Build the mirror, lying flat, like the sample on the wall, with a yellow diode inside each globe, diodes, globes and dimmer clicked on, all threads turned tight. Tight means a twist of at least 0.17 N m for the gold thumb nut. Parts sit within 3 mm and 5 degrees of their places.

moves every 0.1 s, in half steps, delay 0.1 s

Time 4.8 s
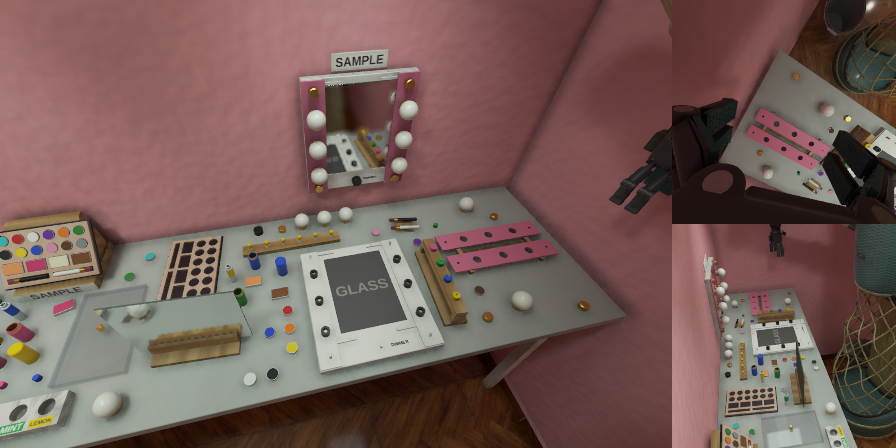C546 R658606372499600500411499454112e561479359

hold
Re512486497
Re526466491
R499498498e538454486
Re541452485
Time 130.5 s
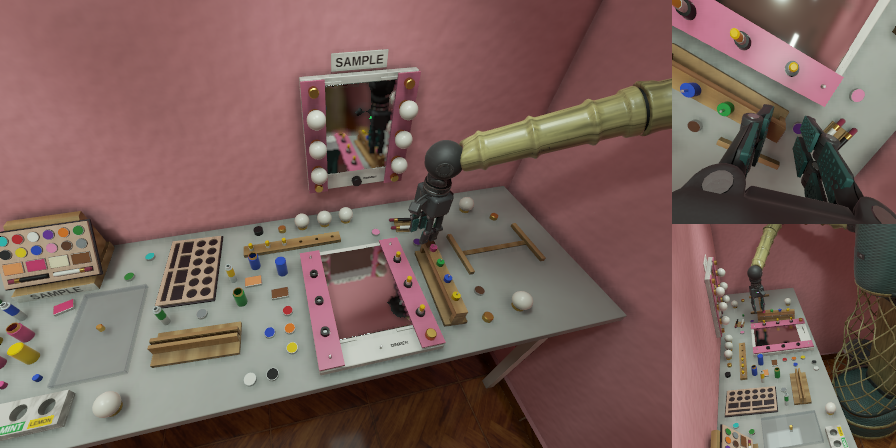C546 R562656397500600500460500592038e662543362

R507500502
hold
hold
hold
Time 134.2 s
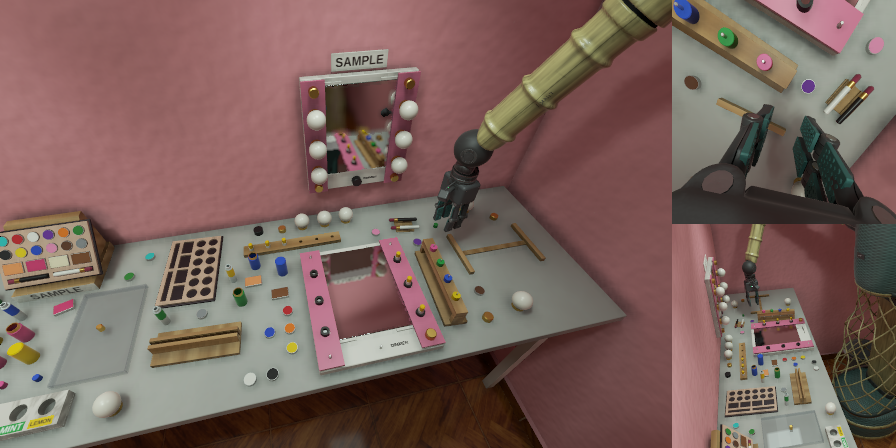C546 R582656408500600500460500592038e626494368

R596498557e580526482
R596498555
R596498555
R598500556e564534483
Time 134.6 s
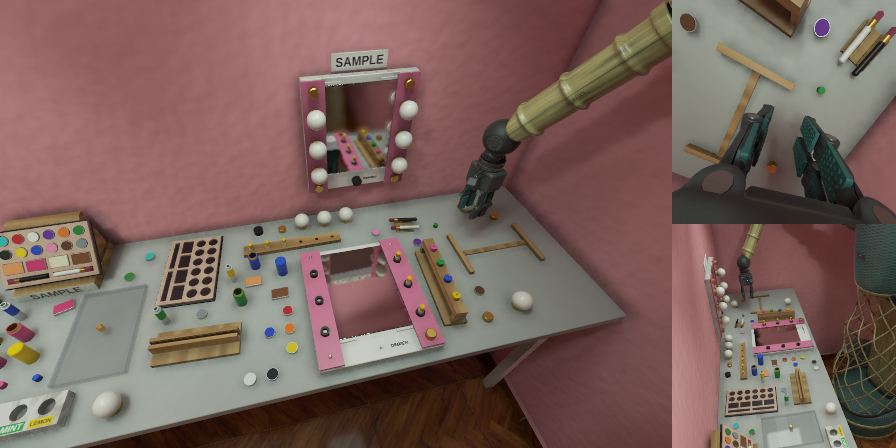C546 R603656421499600500460500592038e646501364

R598500556
R593502553
R579514545
R561528535e515538500
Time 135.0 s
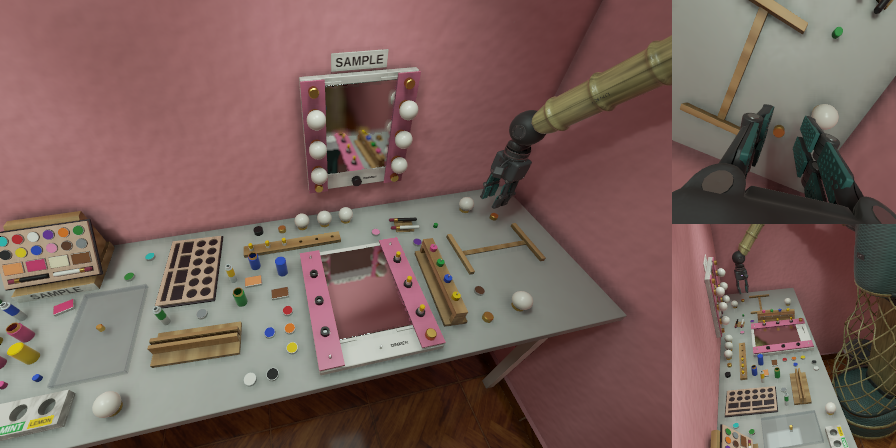C546 R625656432499600499460500592038e660509360

R539538522
R520542513
R507538504
R500530500
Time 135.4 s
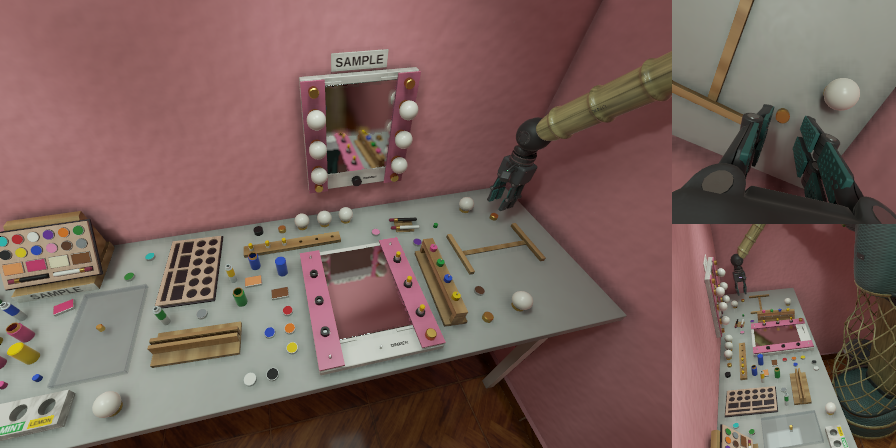C546 R633665437500600499460501592038e662518361

R498520499
R499512498
R499506498502500499500
hold
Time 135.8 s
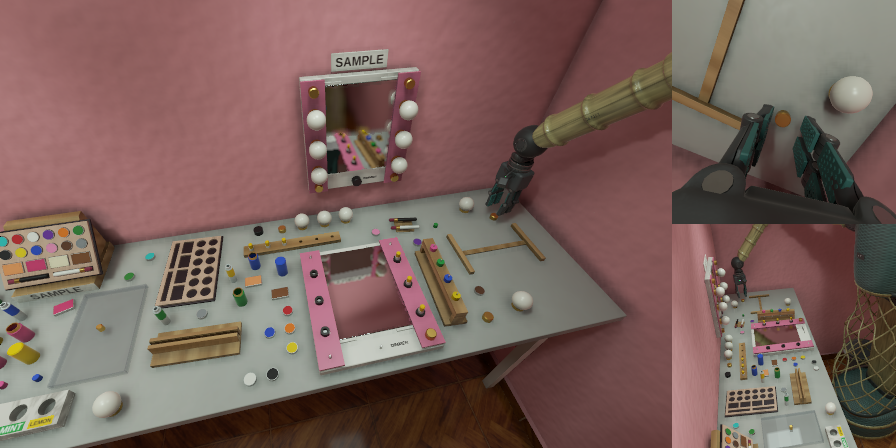C546 R633669437500600500460500592038e660521362

hold
hold
hold
R498498499
hold
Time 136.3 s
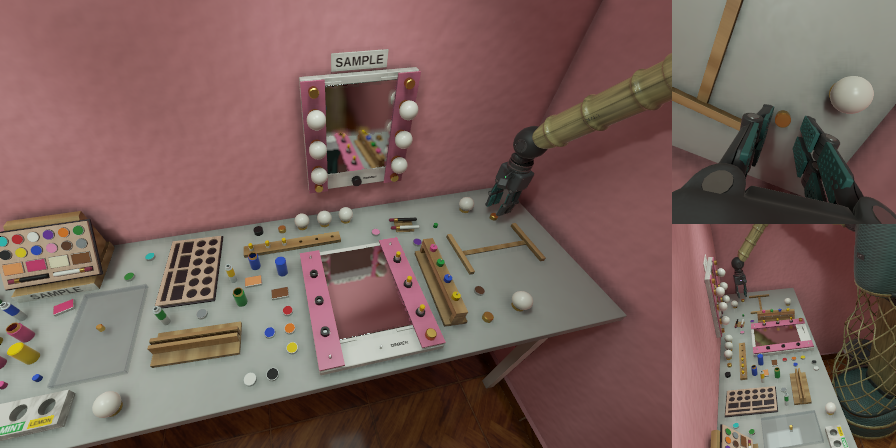C546 R633670437500600500460500592038e660521362

hold
R499516498
R499534498
R501536498
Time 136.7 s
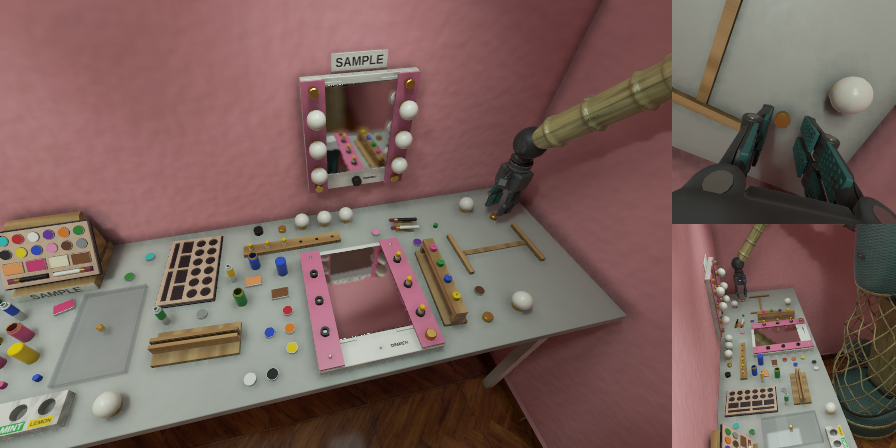C546 R633671437500600500460500592038e660522362

R500528500
R499522498
R497520497
R498510499
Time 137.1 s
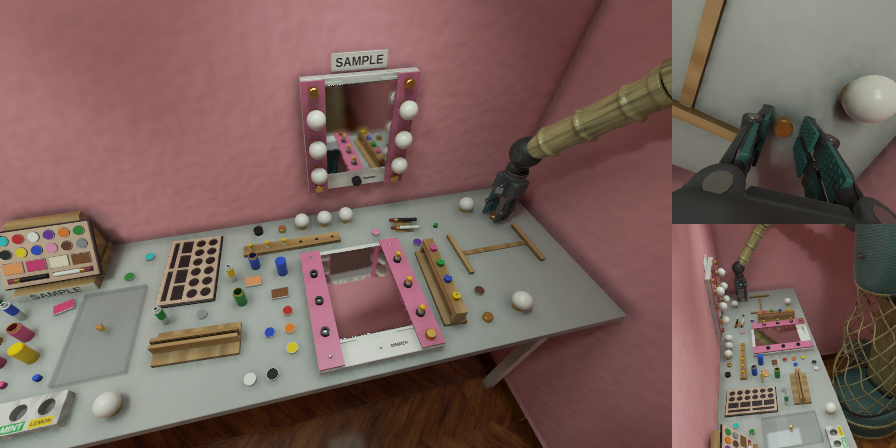C546 R633678437500600500460500592038e658528364

hold
hold
R500498500500500500462
Re492494502
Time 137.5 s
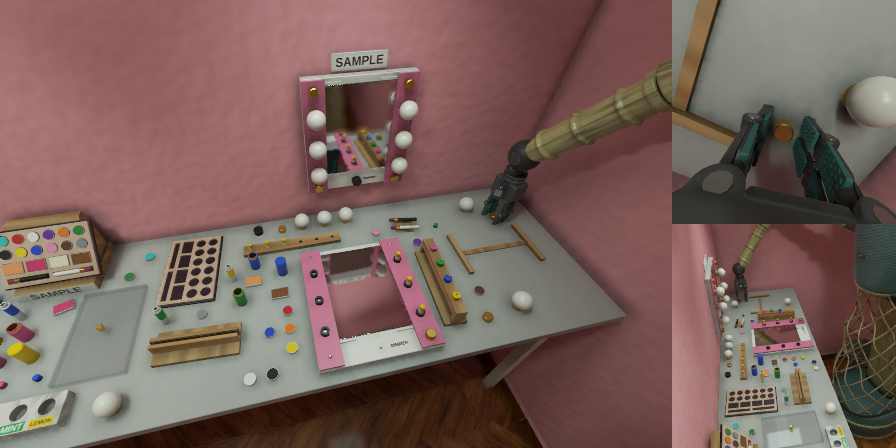C546 R633680437500600500460500592038e658529364

hold
R498498499
hold
hold
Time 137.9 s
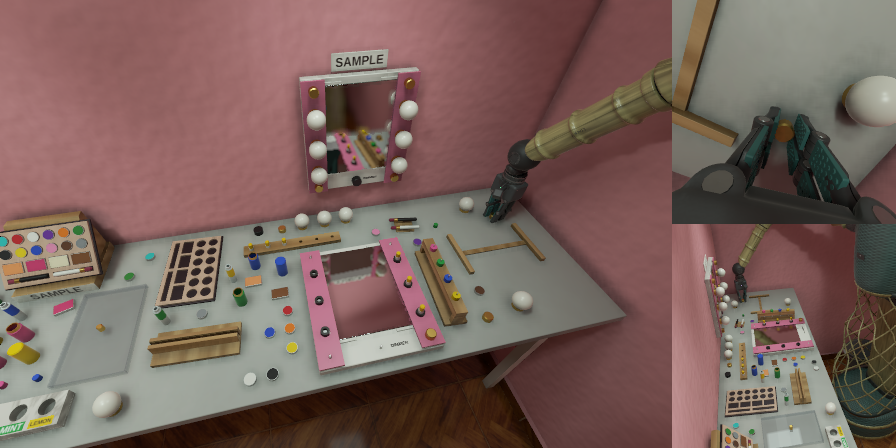C546 R633680437500600500460500592021e657528365

hold
hold
R499468498
R498436499
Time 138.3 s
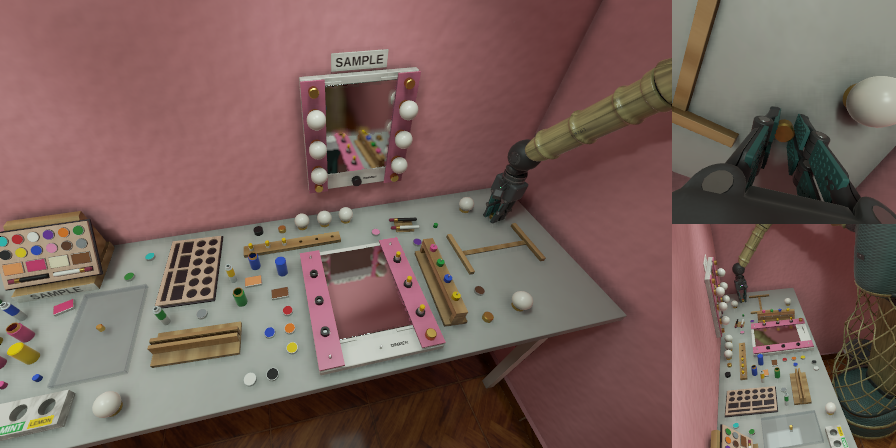C546 R633679437500600500460500592021e657528365

R495412497
R488408495500498500500
R465418485499482498500e508440485
R437438476498466499500e494450493
